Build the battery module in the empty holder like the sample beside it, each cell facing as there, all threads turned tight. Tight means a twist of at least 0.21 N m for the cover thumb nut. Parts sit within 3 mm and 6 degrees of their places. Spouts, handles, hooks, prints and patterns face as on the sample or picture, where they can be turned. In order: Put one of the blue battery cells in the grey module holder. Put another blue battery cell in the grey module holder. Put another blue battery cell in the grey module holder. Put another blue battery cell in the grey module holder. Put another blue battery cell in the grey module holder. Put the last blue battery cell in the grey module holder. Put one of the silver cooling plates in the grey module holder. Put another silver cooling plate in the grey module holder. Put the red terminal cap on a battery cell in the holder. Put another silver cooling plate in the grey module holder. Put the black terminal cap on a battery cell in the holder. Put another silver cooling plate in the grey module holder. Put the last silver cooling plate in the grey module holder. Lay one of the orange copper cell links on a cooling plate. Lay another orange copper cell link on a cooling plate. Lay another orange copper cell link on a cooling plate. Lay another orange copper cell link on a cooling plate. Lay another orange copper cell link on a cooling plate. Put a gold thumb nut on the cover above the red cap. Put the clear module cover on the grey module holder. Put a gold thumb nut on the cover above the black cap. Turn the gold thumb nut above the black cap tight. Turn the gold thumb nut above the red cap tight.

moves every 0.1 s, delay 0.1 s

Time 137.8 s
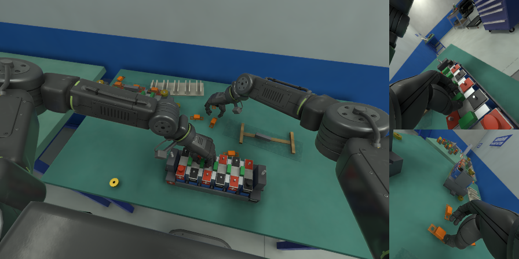C555 R521641366500600500410500543028t513519604i520560606m505560605r492534556l482533550e574572296 L507628306502600498403503523009t513472604i520450605m505451605r491464547l482465543e414560313 E512555

R500500498 L501498499t500501500i500498500m500498500
R501504497 L501493499t500502500i500497500m500498500
R501509497 L500485500500499500500t500505500i500495500m500495500r500500501l500501501
R501516497501499499500 L498474503500497500500t500504500r500500503
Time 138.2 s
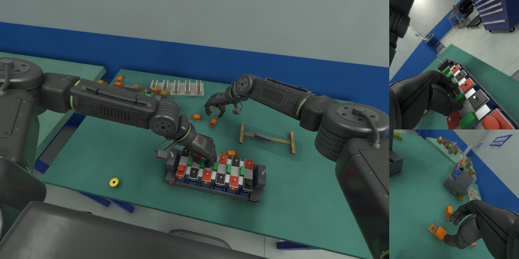C555 R521642366500600500410500543028t513519604i520560606m505560605r492534556l482533550e574572296 L507627307502600498403503523014t513474605i520447605m506448605r492465547l482465543e414560313 E512555

R500521497 L496466508500493501500t500502500i500498500m500498500r500501503l500502504
R500521498 L493471517500487501500t500505500i500496500m500495500r500501506
R500517498t500503500i500496500m500497500 L490483523500482501500l501502503
R501510498t500505500i500494500m500494500 L488493529500479500500l501500504
